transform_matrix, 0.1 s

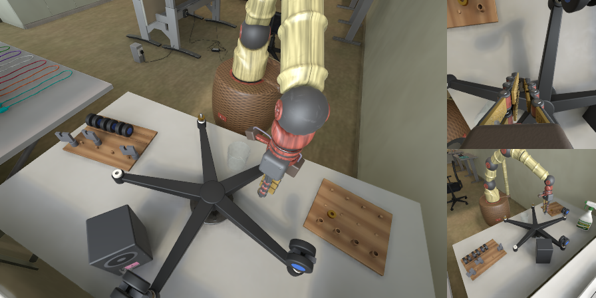R 502 458 186, 0 0 -100, 99 10 0, 10. Base. Camera 790 539 679, -48 -41 -78, -70 71 6
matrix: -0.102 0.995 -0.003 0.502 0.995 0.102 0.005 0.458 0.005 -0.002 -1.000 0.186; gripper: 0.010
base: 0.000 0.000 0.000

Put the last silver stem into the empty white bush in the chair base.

matrix: -0.102 0.995 0.000 0.541 0.995 0.102 -0.003 0.405 -0.003 0.000 -1.000 0.194; gripper: 0.000
